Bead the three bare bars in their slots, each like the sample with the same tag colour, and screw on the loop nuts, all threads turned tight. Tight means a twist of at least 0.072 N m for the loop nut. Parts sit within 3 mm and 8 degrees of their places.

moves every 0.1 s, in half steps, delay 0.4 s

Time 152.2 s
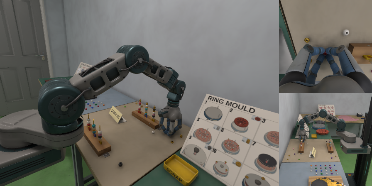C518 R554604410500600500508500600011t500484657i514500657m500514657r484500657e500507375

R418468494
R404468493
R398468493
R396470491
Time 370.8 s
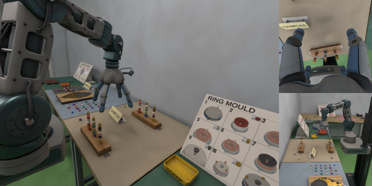C518 R477560400500600500473500404160t500406657i594500658m500594658r407500657e445476338

hold
hold
hold
hold
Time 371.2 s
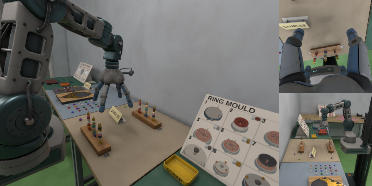C518 R477560400500600500473500404160t500406657i594500658m500594658r407500657e445476338

done
